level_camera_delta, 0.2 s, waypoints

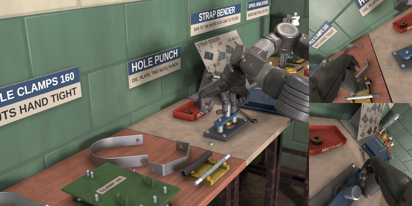R 300 548 1435, 0 100 0, 33 0 95, 12, tips 17 28 107, 18 65 108, 6 43 66, -9 40 59, -21 40 53. L 171 453 1167, 0 100 0, 92 0 -39, 14, tips 18 -26 106, 17 -67 107, 6 -44 75, -10 -40 66, -21 -39 60. Base. Camera 606, -1 33 95, 100 4 0

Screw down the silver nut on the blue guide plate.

R500501500500500500501t500500500i500501500m500500504r500500503l500499503 L500500500t500500499i500500500m500500500r500500500l500500500 B500500500
